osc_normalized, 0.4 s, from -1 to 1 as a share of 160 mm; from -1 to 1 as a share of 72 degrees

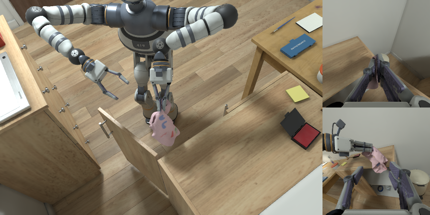R 452 21 1028, 39 87 -30, 81 -48 -34, 68. L 513 210 1026, 82 12 -57, 16 -99 1, 3. Camera 1015 395 1866, -50 -19 -84, -20 97 -10

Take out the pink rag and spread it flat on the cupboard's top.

[0.161, -0.011, -0.288, -0.082, -0.056, -0.185, 0.20, 0.095, -0.188, 0.503, 0.008, -0.066, -0.133, 0.92]
